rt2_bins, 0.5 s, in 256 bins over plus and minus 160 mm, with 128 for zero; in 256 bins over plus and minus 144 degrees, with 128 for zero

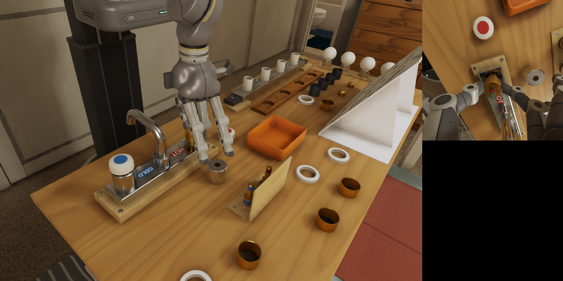R 554 -146 82, 0 0 -100, 95 -32 0, 30, tips 0 -27 175, 30 117 164, 0 26 177, -30 116 164. Base. Camera 955 -540 468, -53 61 -60, 73 68 4

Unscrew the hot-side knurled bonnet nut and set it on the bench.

0 128 128 131 128 128 176 230 128 127 129 128 118 134 128 130 130 128 118 135 128 128 128
